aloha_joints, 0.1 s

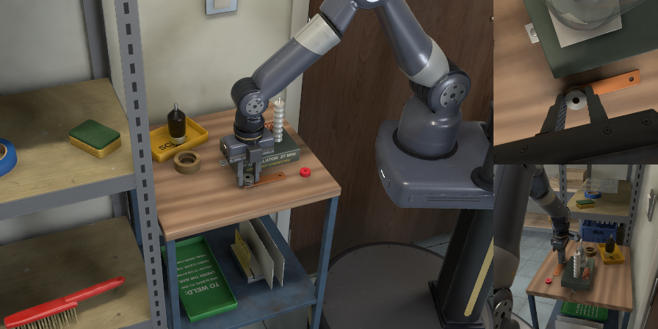R joints -17 45 85 0 50 84, 514 141 22, 0 0 -100, -92 -38 0, 31. Torso joints 514. Base. Camera 536 1279 954, -1 -79 -62, -100 0 2
[-0.298, 0.792, 1.483, 0.007, 0.866, 1.473, 0.28, 0.514, 0.000, 0.000, 0.000]

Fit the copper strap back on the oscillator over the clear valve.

[-0.300, 0.789, 1.488, 0.003, 0.863, 1.478, 0.00, 0.514, 0.000, 0.000, 0.000]
